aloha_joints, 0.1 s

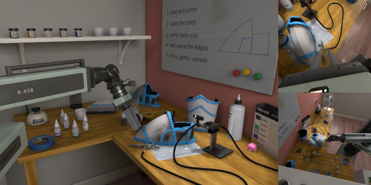R joints 51 6 -29 -81 -119, 311 -515 101, -28 -42 -87, -93 36 12, 28. Torso joints 562. Camera -580 -437 496, 96 -10 -26, -11 -99 -1
[0.889, 0.006, -0.505, -1.420, -2.084, 0.26, 0.562]

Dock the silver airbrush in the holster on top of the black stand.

[0.936, 0.006, -0.467, -1.368, -2.090, 0.26, 0.562]
